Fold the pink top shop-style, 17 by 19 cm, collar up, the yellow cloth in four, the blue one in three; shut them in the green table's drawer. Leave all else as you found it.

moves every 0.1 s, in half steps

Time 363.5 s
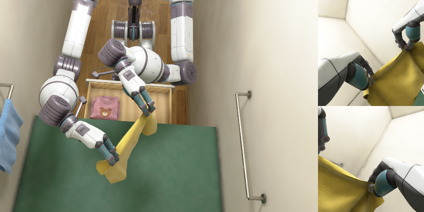C562 R485753330556570456552428454000t520551652i529567655m506569653e423804451 L514753377551569449464571561000t523446651i530425653m506432654e561804455

R495558522504498510500 L505558520508504506500
R495560524504498510500 L503560520508504506500e513540523
R495562526504498510500 L503562522508504506500e515540525
R495566528504498510500 L503564522508504504500e511542526
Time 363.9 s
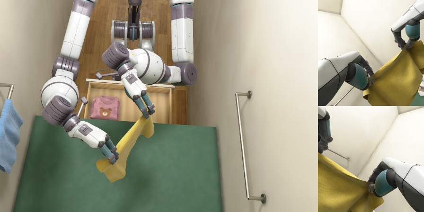C562 R484767336551575458558434453000t520551652i529567655m506569653e419811456 L515766382546574451463566565000t523446651i530425653m506432654e563813460

R493568528504498512500 L501566524508504506500e509546530
R491572530506498512500 L499570524508502506500e509546532
R493570532506498512500 L497570524510504506500e509546534
R491570534504498512500 L497572526512506506500e509546536
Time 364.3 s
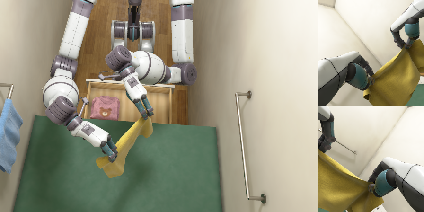C562 R482780341546580460563439452000t520551652i529567655m506569653e415819462 L515779387542578454462561569000t523446651i530425653m506432654e565823467

R489572536503498514500 L495572528512506508500e508548538
R484570539505500514500 L491572528512508508500e506546538
R478568543505500514500 L487570529512510506500
R470566545505500514500 L487570529514512507500
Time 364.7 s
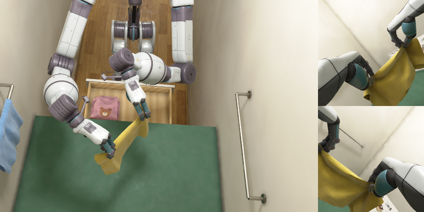C562 R478798351536586463570449450000t520551652i529567655m506569653e408826470 L512797394534585459464552577000t523446651i530425653m506432654e567833476

R468564543505500514500 L483568531514512509500
R468562541503500514500 L483566529512510508500e506536540
R468562539503500514500 L483566527512510506500
R471560533505502514500 L485564523512510506500
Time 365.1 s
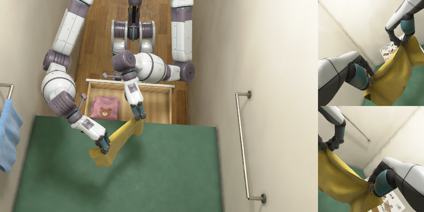C562 R472810359528589464574457449000t520551652i529567655m506569653e400832479 L509810400526589464467544584000t523446651i530425653m506432654e568842485

R475560529506502512500 L485562521512510506500
R481558523504500512500e485518529 L487560518512510506500
R483556517504500512500 L491558514512508506500
R490554512506500510500 L494556510510506504500e511518528
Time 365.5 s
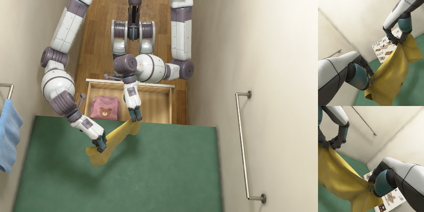C562 R466825366518593467578466447000t520551652i529567655m506569653e396835486 L505826405519594471472533590000t523446651i530425653m506432654e569848493

R492552508504500508500 L494552506508504504500
R494552506504500508500 L496550504508502504500t499493498i500504499
R496554506506500508500 L496552504508502502500t500490496i500506498m500505498
R498548502506500506500 L498546502508500502500t500488496i500507498
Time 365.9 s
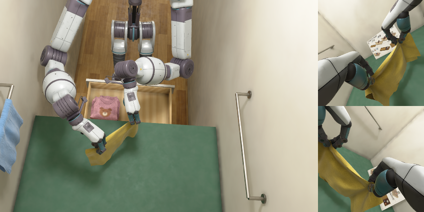C562 R464836367512595470580473446000t520551652i529567655m506569653e395837489 L504837406516596476474527593000t523446651i530425653m506432654e570852499

R498546500504500506500 L498544502508500502500t500486494i499509497m500506497
R500548500504500506500 L498546500508500502500t499492497i499505499m500504498e505510514
R500544502504500506500 L500540500506500502500t500491497m501505498
R500526500 L500524500t500489496i500507498m501506498
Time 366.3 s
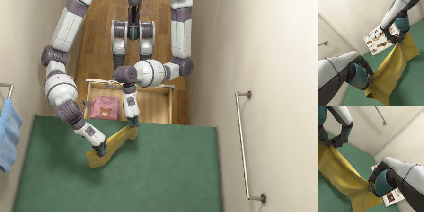C562 R464847368508596473581478445000t520551652i529567655m506569653e396838490 L503847406514597482473521594000t523445651i529425654m506432654e570854502

Lt500490496
L500500500t499494498i500504499m500504499
Lm500504498
hold
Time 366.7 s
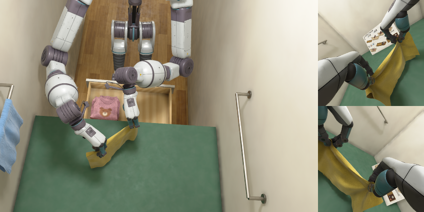C562 R464847368508596473581479445000t520551652i529567655m506569653e396839490 L503848406514597482473521594000t523446652i530425654m506433655e570854502

R500500500
R500498502 L500498502
R500498504 L502498504
hold
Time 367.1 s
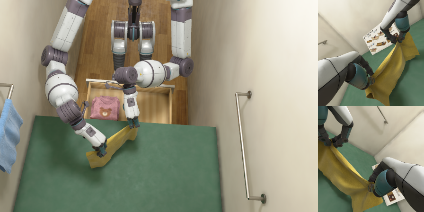C562 R464847368507596473581479445000t520551652i529567655m506569653e395839491 L503848407514597482473521594000t523446652i530425654m506433654e570854502

hold
hold
hold
hold
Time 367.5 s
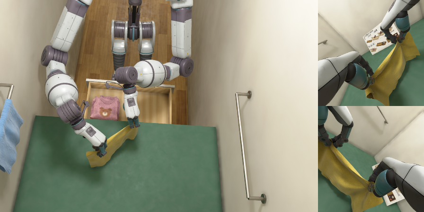C562 R464847368507596473581479445000t520551652i529567655m506569653e395839491 L503848407514597482473521594000t523446652i530425654m506433654e570854503

hold
hold
hold
hold
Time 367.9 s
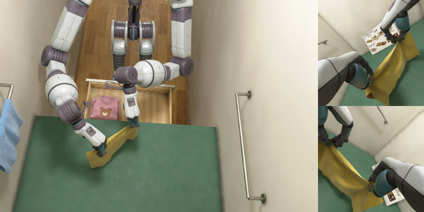C562 R464847368508596473581479445000t520551652i529567655m506569653e395839491 L503848407514597482473521594000t523446652i530425654m506433654e570854503

hold
hold
hold
hold
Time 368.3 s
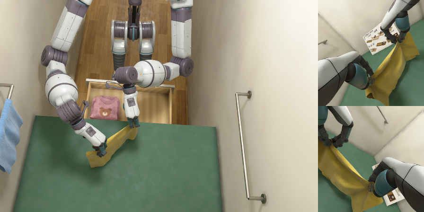C562 R464847368508596473581479445000t520551652i529567655m506569653e395839491 L503848407514597482473521594000t523446652i530425654m506433654e570854503

hold
hold
hold
hold
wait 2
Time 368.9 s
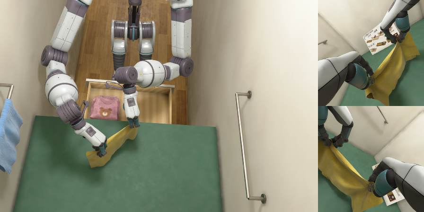C562 R464847368508596473581479445000t520551652i529567655m506569653e395839491 L503848407514597482473521594000t523446652i530425654m506433654e570854503

R502510498502500502500 L502510498
R504522496 L504520494502500500500
R506528492 L506526492
R508526490500500502500 L508524490502500500500
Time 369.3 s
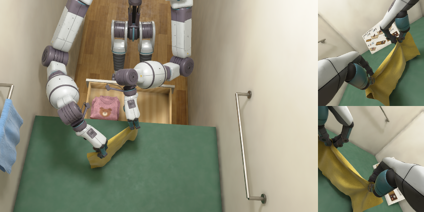C562 R464850368507596474581480445000t520551652i529567655m506569653e397839491 L504851406514598483473520594000t523446652i530425654m506433654e571855504

R510522488 L510524490
R512524488502500502500 L512524488502500502500
R515524485 L515524485t500491497i500506498m500505498
R517524481500500502500 L517524481t500489496i500508498m501506498
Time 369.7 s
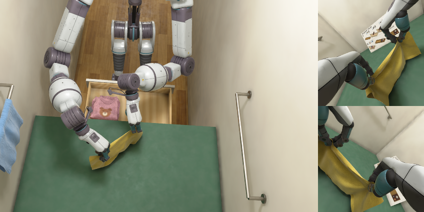C562 R467856365505597475581481445000t520551652i529567655m506569653e400839489 L506856403513598484473519594000t523446652i530425654m506433654e572855505

R519526479 L519526481502500500500t500486494i500509497m501507497
R521526479500500502500 L521528479t500483493i500511496m501508496e518496501
R523526477500500502500 L523528477502500500500t501481492i500513496m500509496
R523528477502502502500 L525528477t501480491i499513495
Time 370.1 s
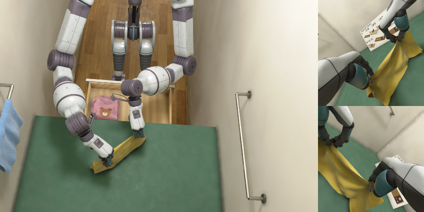C562 R471861361504597476582482445000t520551652i529567655m506569653e405839485 L511862399514598486473518595000t524445652i530426654m506433655e575854505

R523532477502502502500 L523530477502500502500i499513495
R523530475500500502500 L523532475t501480491
R523530473 L523532475
R525532475500500502500 L525532475502502500500
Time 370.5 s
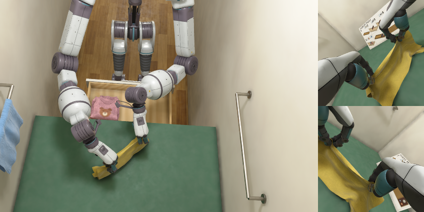C562 R476869355503597477582484444000t520551652i529567655m506569653e411839481 L516869393513598487473516595000t523445652i530426654m505434654e577854506

R525532475 L525532475
R525530475500500502500 L525530473502500502500
R523530475502500502500 L523530475
R521530477504500502500 L523530477502500502500
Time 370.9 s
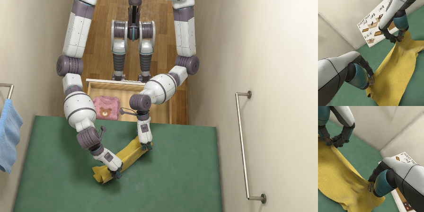C562 R481875350502597478582486444000t520551652i529567655m506569653e418837477 L521875388512599489473514595000t523445652i530426654m505434654e579854506

R521526477 L521528479e514494497
R521528477504500500500 L521526479500500502500
R519526479504500500500 L521526479502500504500
R519522481504500500500 L519524479
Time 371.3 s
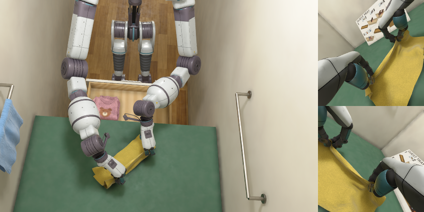C562 R486882344501598481582488444000t520551652i529567655m506569653e425834472 L526882383510599491473512595000t523445652i530426654m505434654e581853505

R517524483 L519522481502500502500
R517520481502500500500 L517520485
R513520482504500502500 L515520485500500502500t500486494i500509497m501506497
R515518485 L515520487500502504500t500490496i500507498m501505498
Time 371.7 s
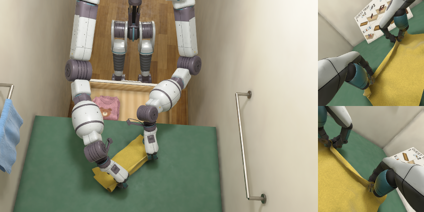C562 R490887341501599484582490444000t520551652i529567655m506569653e431831467 L529887379509599492473510596000t524445652i530426654m505434654e581852504

R513518484502500500500 L515518487t500487495i500509497m501506497
R513516486502498500500 L513516486502500502500t500485494i500510497m501507497
R508506490 L506510492t500486495i500509497m501506497
Lt499493497i499505498m501504498
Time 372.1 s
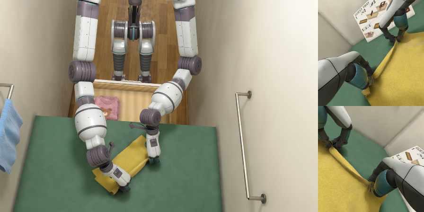C562 R492890338501599486583491444000t520551652i529567655m506569653e436828464 L532890376507599493473509596000t524445652i530426654m505434655e582851503

Lt499493498i499504499
L500500500t499491496i499506498
Lt499493498i500505499
hold
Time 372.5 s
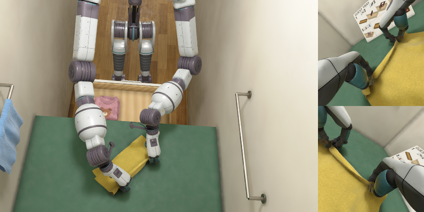C562 R492890338501599486583491444000t520551652i529567655m506569653e436828464 L532890377507599493473509596000t524445652i529425654m506434655e582851503

hold
hold
R502500498t505520492i500482493m500496498 L502500498
R504500496t504510496i501491496m500502500 L502500494t498502499i500500499m500497499
R506500494t502489500i501510499m500513501 L502502492t498518501i500491500m500487500
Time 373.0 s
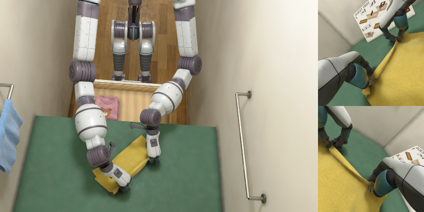C562 R493890338501599486583491444000t520551652i529567655m506570653e436828464 L532890376507599493473509596000t524446652i530425654m506433654e582851503

R506502494t502475502i501526501m500518501 L502502490t498526501i500484500m500481500
R508500494t502472502i500522500m500519501 L504500490t499526501i500485501m500485500
R508498494t500481501i500515500 L504498492t499516500m500487500
R510498494t500493500 L504500492m500492500
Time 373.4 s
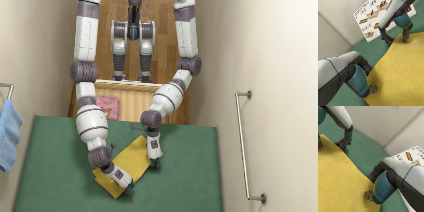C562 R494890336501599486583491444044t522526653i530590655m506590654e438826463 L533890374507599493473509596041t522473653i530410654m506414654e582851502

R510502494 L504500490
R510502492 L506500488
R508500490 L507500486
R510500490 L506500488
